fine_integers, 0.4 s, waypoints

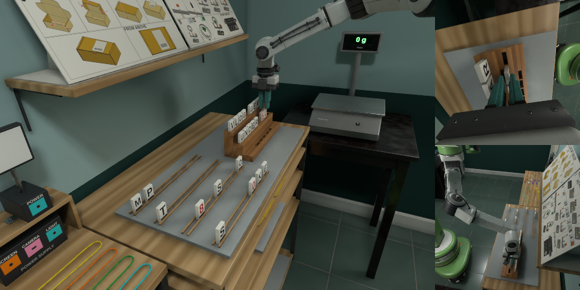R 735 -440 125, 0 0 -100, -99 12 0, 13. Base. Camera 511 657 520, 33 -83 -46, -94 -35 -4
73516,-43999,12495,20829,-23503,36,1293,0,0,0

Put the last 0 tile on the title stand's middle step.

72283,-37249,15048,20816,-23524,-4,2093,-8,2,1
